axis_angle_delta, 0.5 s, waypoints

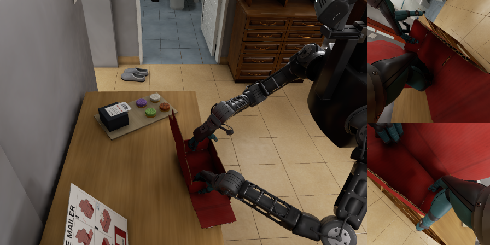R 506 -104 57, -20 -30 -93, 95 17 -26, 96, tips 15 -12 123, 23 104 125, 8 108 125, -8 40 65. L 549 124 14, 43 3 -90, -14 99 -4, 0, tips 13 -43 122, 20 -54 123, 3 -56 124, -12 -58 121. Base. Camera 719 830 1017, -9 -75 -66, -100 8 5

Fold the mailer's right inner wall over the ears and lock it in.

right position: -0.2 0.0 0.0; rotation: 0.57 -0.29 -0.77 1.3; thumb: 0.0 -0.1 0.0; index: 0.0 0.2 -0.1; middle: -0.4 -0.3 0.1; ring: -0.1 0.1 0.1
left position: -0.6 0.7 -2.6; rotation: 0.75 0.66 0.09 2.5; thumb: 0.6 -2.7 -1.4; index: 0.0 1.5 -0.6; middle: 0.1 1.0 -0.4; ring: 0.0 0.4 -0.1
base: 0.0 0.0 0.0
